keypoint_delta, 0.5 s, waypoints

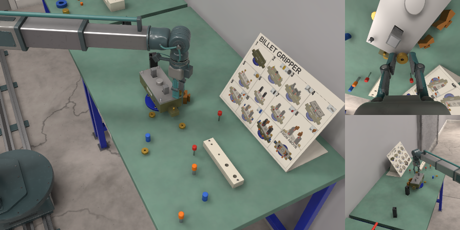R 26 916 986, 0 100 0, 48 1 88, 31. Base. Camera 1027, 0 73 69, 100 0 0

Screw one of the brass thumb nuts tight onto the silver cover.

R500500499495500530505500474 B500500500
